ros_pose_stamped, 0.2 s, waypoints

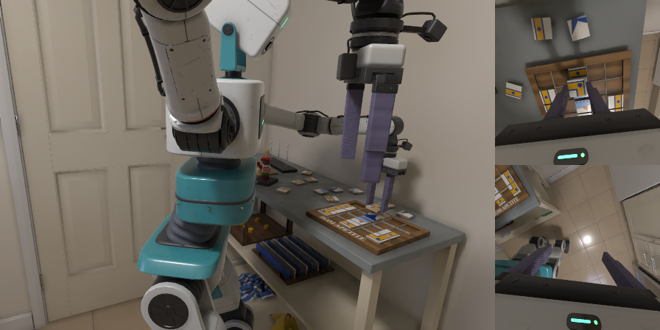R 312 -310 318, 0 0 -100, 0 -100 0, 128. L 529 190 59, -1 0 -100, 57 -82 -1, 44. Base. Camera 177 -799 433, -8 96 -26, 100 9 4
right_pose: {position: {x: 0.3121, y: -0.3104, z: 0.3182}, orientation: {x: 1.000, y: 0.000, z: 0.000, w: 0.001}}
right_gripper: {position: 0.1280}
left_pose: {position: {x: 0.5291, y: 0.1904, z: 0.0588}, orientation: {x: -0.954, y: -0.300, z: 0.006, w: 0.002}}
left_gripper: {position: 0.0439}
base: {forward: 0.0000, left: 0.0000, turn_left: 0.000}

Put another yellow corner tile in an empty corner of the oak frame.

right_pose: {position: {x: 0.3121, y: -0.3106, z: 0.3184}, orientation: {x: 1.000, y: 0.000, z: 0.000, w: 0.000}}
left_pose: {position: {x: 0.5727, y: 0.1501, z: 0.0588}, orientation: {x: -0.953, y: -0.304, z: 0.001, w: 0.000}}
left_gripper: {position: 0.0381}
